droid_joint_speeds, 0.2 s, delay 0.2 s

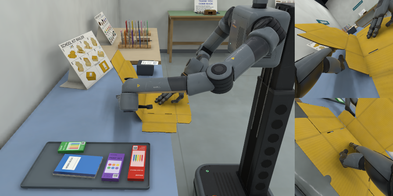R joints 23 34 -72 120 3 -82 70, 394 2 842, -11 -3 -99, 97 21 -11, 57, tips 45 82 85, 34 148 89, 6 162 88, -23 150 90. L joints 48 43 -46 57 122 -61 -82, 649 179 877, 8 -35 -93, -21 91 -36, 50, tips 33 -81 94, 33 -142 97, 6 -153 102, -22 -144 97. Torso joints 714. Base. Camera 547 1212 1470, 1 -90 -44, -100 -1 0

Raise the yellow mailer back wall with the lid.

[0.00, -0.01, 0.00, -0.02, 0.00, 0.01, 0.00, 0.57, 0.000, 0.000, 0.000, -0.001, -0.014, 0.015, 0.000, -0.012, 0.018, 0.000, 0.000, 0.000, 0.17, 0.26, -0.26, 0.58, -0.22, -0.24, 0.23, 0.47, 0.000, 0.000, 0.000, 0.002, 0.009, 0.019, 0.000, 0.000, 0.000, 0.000, 0.000, 0.000, 0.003, 0.000, 0.000, 0.00]
